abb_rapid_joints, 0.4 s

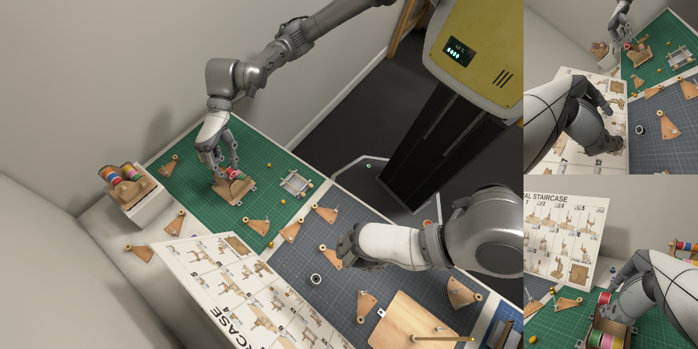R joints 24 39 -19 109 58 -58 29, 662 -189 114, 0 55 -83, 95 26 17, 9, tips 15 32 134, 17 67 136, 7 47 74, -11 45 66. L joints 37 56 -41 134 46 -67 18, 569 159 173, 24 4 -97, -59 80 -12, 24, tips 14 -23 134, 16 -79 135, 7 -47 80, -11 -44 72. Torso joints 748. Base. Camera 773 181 737, -24 -43 -87, -84 55 -4
T_ROB_R: MoveAbsJ [24.2,39.0,-18.8,109.1,58.0,-58.2,29.1], vmax, fine, tool0;
T_ROB_R: g_MoveTo 9.4;
T_ROB_R: Set_thumb [15.4,31.8,134.3];
T_ROB_R: Set_index [16.9,67.5,135.6];
T_ROB_R: Set_middle [6.8,47.2,74.4];
T_ROB_R: Set_ring [-10.6,44.6,65.8];
T_ROB_L: MoveAbsJ [36.6,56.2,-41.1,134.4,45.6,-66.9,17.5], vmax, fine, tool0;
T_ROB_L: g_MoveTo 23.6;
T_ROB_L: Set_thumb [14.0,-22.9,134.1];
T_ROB_L: Set_index [16.1,-78.7,135.1];
T_ROB_L: Set_middle [6.6,-46.8,80.0];
T_ROB_L: Set_ring [-10.9,-43.6,71.9];
Set_torso [748.2];
Set_base [0.0,0.0,0.0];

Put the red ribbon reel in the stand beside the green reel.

T_ROB_R: MoveAbsJ [24.2,38.8,-19.1,109.1,56.9,-58.2,29.5], vmax, fine, tool0;
T_ROB_R: g_MoveTo 0.0;
T_ROB_R: Set_thumb [15.5,36.8,133.3];
T_ROB_R: Set_index [17.4,62.1,134.9];
T_ROB_R: Set_middle [6.7,47.2,74.2];
T_ROB_R: Set_ring [-10.6,44.7,65.8];
T_ROB_L: Set_thumb [14.3,-22.9,134.1];
T_ROB_L: Set_index [15.9,-78.2,135.0];
T_ROB_L: Set_middle [6.2,-47.2,79.8];
T_ROB_L: Set_ring [-11.0,-43.6,71.8];
Set_base [0.0,-0.1,0.0];
